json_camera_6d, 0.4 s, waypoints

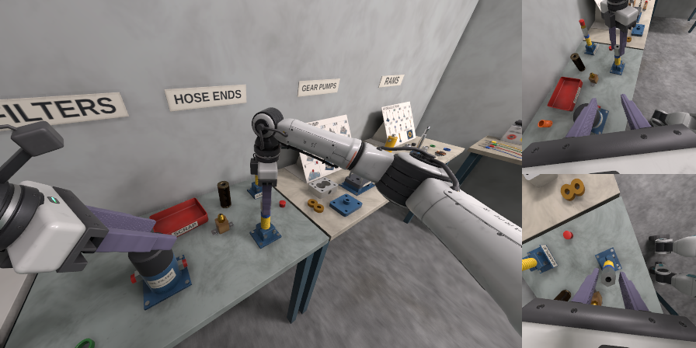R 16 97 550, 0 84 54, -1 54 -84, 48. L -192 109 320, 33 39 86, 84 30 -46, 56. Base. Camera 1328, 0 -84 -54
{"right": {"position": [0.016, 0.097, 0.550], "rotation": [1.000, 0.003, -0.005, -0.006, 0.539, -0.842], "gripper": 0.048}, "left": {"position": [-0.192, 0.109, 0.320], "rotation": [0.435, -0.872, 0.226, 0.836, 0.298, -0.460], "gripper": 0.056}, "base": [0.000, 0.000, 0.000]}

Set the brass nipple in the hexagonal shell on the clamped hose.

{"right": {"position": [0.016, 0.097, 0.551], "rotation": [0.873, -0.263, 0.411, 0.488, 0.471, -0.735], "gripper": 0.048}, "left": {"position": [-0.192, 0.109, 0.319], "rotation": [0.435, -0.872, 0.226, 0.836, 0.298, -0.460], "gripper": 0.056}, "base": [0.000, 0.000, 0.000]}
